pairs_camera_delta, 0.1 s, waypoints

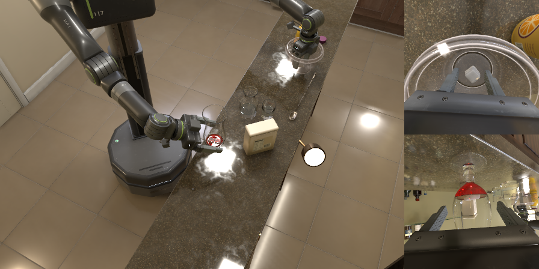R 44 6 1170, 88 15 46, -17 -79 59, 104. L 418 -305 1479, 1 59 81, 77 -52 37, 53. Camera 2038, -2 -59 -80

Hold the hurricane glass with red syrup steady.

R: position x=+0 y=+0 z=+1 rotation rx=-0.2 ry=-0.2 rz=-0.3 | L: position x=-1 y=+4 z=+5 rotation rx=+0.0 ry=+0.1 rz=-0.2
